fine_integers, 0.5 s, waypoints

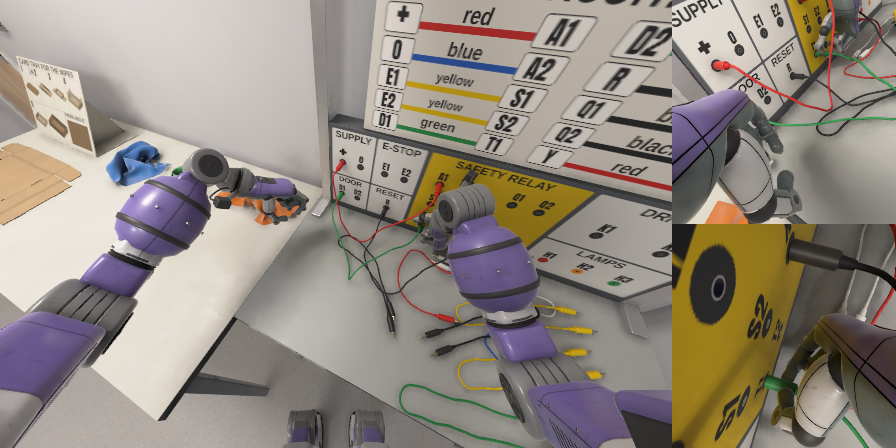R 512 -226 873, 65 40 -64, -31 -64 -71, 0, tips 16 36 106, 18 57 108, 6 45 63, -10 43 56. L 506 112 915, -10 -23 -97, -49 86 -15, 11, tips 17 -29 107, 17 -66 108, 7 -44 74, -10 -40 66. Base. Head 0 52. Camera 136 0 1362, 62 0 -79, 0 -100 0
51153,-22567,87265,-22631,7344,-7152,27,1606,3582,10556,1836,5695,10828,647,4523,6280,-1020,4293,5585,50616,11210,91475,7352,-28766,2936,1132,1688,-2867,10653,1739,-6605,10825,658,-4392,7403,-988,-4011,6595,0,0,0,-5,9075

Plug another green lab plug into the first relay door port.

48934,-22833,88545,-22636,7295,-7159,221,1607,3479,10557,1836,5842,10859,648,4521,6290,-1022,4290,5593,50290,11335,91562,7404,-28689,2974,1131,1652,-2836,10646,1740,-6608,10833,658,-4376,7360,-991,-4014,6567,32,-14,0,-2,9068
